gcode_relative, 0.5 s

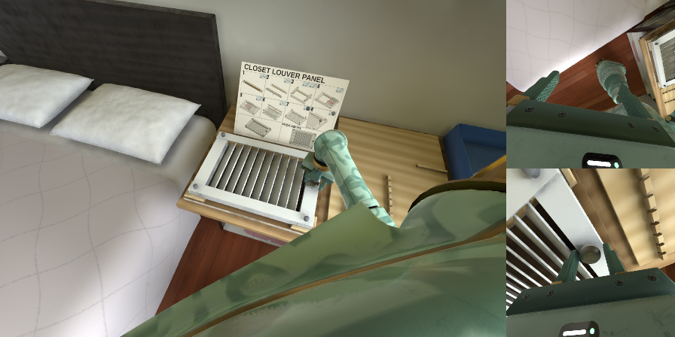R 323 -403 858, -1 -1 -100, -90 -43 2, 45. L 392 413 1369, 0 0 -100, 0 -100 0, 110. Base. Head -28 56. Camera 88 -33 1516, 49 -26 -83, -47 -88 0

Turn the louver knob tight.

T1 G91 G1 X0.3 Y0.5 Z-0.5 A0.2 B-0.4 C55.4 S45.3
